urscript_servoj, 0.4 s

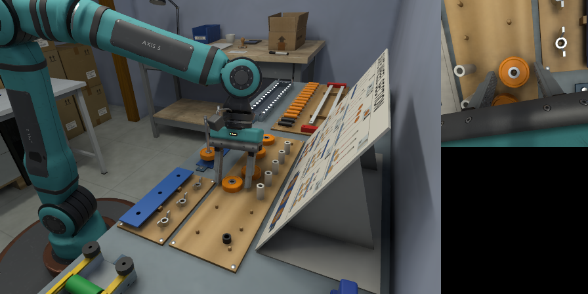R joints -14 2 109 -22 74 -73, 647 63 17, 3 -37 -93, -100 -7 0, 61. Camera 869 -404 397, -41 77 -49, 90 43 -6
servoj([-0.2466, 0.0342, 1.8944, -0.3903, 1.2992, -1.2732])
rq_move(114)

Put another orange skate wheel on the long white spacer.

servoj([-0.2479, 0.0328, 1.8859, -0.3896, 1.3098, -1.2762])
rq_move(169)
